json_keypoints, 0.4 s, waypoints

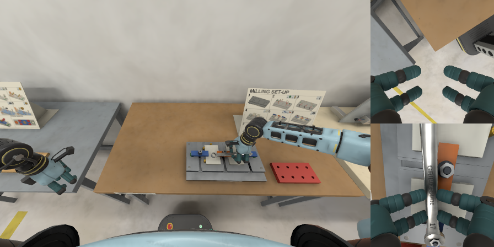R 418 -256 67, -6 11 -99, 99 10 -4, 10, tips 19 -14 108, 19 12 108, -19 14 108, -19 -14 108. L 273 450 162, 0 1 -100, -58 -82 -1, 29, tips 19 23 109, 19 -23 109, -19 -23 109, -19 23 109. Base. Head 0 50. Camera 130 1 667, 65 0 -76, 0 -100 0
{"right": {"points": [424.7, -269.1, 185.7, 403.0, -257.2, 67.3, 433.1, -254.1, 66.0], "thumb": [18.5, -14.1, 108.4], "index": [18.6, 12.3, 107.6], "middle": [-18.6, 13.6, 107.7], "ring": [-18.6, -13.9, 107.6]}, "left": {"points": [273.1, 449.5, 281.6, 259.3, 430.1, 161.4, 287.6, 470.2, 161.7], "thumb": [18.6, 22.7, 108.6], "index": [18.6, -22.6, 108.7], "middle": [-18.6, -22.9, 108.9], "ring": [-18.6, 23.5, 109.0]}, "base": [0.0, 0.0, 0.000], "head": [-0.001, 0.868]}

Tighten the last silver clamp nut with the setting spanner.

{"right": {"points": [430.4, -270.9, 186.7, 415.0, -257.2, 68.0, 434.9, -256.6, 67.2], "thumb": [18.5, -1.4, 98.7], "index": [18.6, -5.5, 91.6], "middle": [-18.6, -5.4, 89.1], "ring": [-18.6, 5.2, 90.6]}, "left": {"points": [272.7, 449.4, 281.7, 258.8, 429.8, 161.5, 287.3, 470.2, 161.8], "thumb": [18.6, 23.4, 108.5], "index": [18.6, -23.3, 108.7], "middle": [-18.6, -22.7, 109.0], "ring": [-18.6, 23.9, 108.5]}}
